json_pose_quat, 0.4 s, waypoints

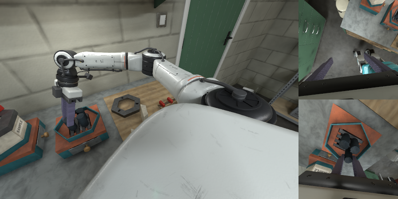R 563 -182 957, 8 40 -91, -98 19 0, 32. L 348 310 1255, 0 0 -100, 0 -100 0, 128. Base. Head -62 41. Camera 109 -74 1351, 35 -66 -66, -88 -47 0
{"right": {"position": [0.563, -0.182, 0.957], "rotation": [0.161, -0.623, 0.754, 0.133], "gripper": 0.032}, "left": {"position": [0.348, 0.310, 1.255], "rotation": [0.000, 1.000, 0.000, 0.000], "gripper": 0.128}, "base": [0.000, 0.000, 0.000], "head": [-1.083, 0.721]}

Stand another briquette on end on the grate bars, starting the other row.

{"right": {"position": [0.563, -0.182, 0.951], "gripper": 0.026}}
